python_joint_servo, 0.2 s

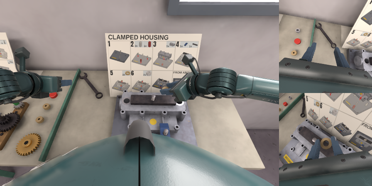R joints 65 58 -86 125 -133 43 32, 447 -107 1010, 49 51 -71, 73 -69 1, 33. L joints 67 82 -85 133 -145 53 64, 451 295 1045, 70 -7 -71, -10 -99 0, 55. Torso joints 499. Base. Head 0 52. Camera 104 0 1420, 62 0 -79, 0 -100 0
right.servo_j([1.137, 1.011, -1.505, 2.177, -2.321, 0.742, 0.552])
right.gripper.move(0.033)
left.servo_j([1.175, 1.424, -1.481, 2.324, -2.525, 0.922, 1.121])
left.gripper.move(0.055)
torso.move(0.499)
base.move(0.000, 0.000, 0.000)
head.move(-0.001, 0.906)

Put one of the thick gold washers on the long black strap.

right.servo_j([1.166, 0.926, -1.525, 2.203, -2.332, 0.786, 0.574])
right.gripper.move(0.000)
left.servo_j([1.177, 1.424, -1.479, 2.325, -2.520, 0.925, 1.119])
torso.move(0.498)
head.move(0.000, 0.904)
